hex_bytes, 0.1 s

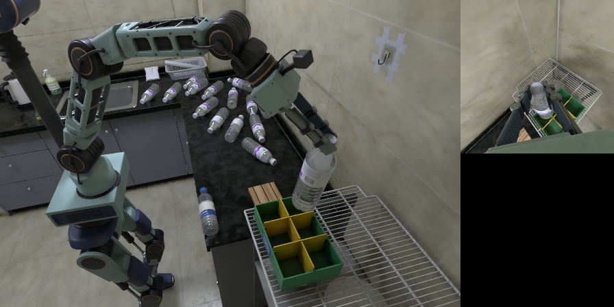R 177 348 443, 67 71 -21, -31 1 -95, 30. Base. Camera 941, -4 65 76, 100 6 0

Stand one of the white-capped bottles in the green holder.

8209098567BA800835D34800800800
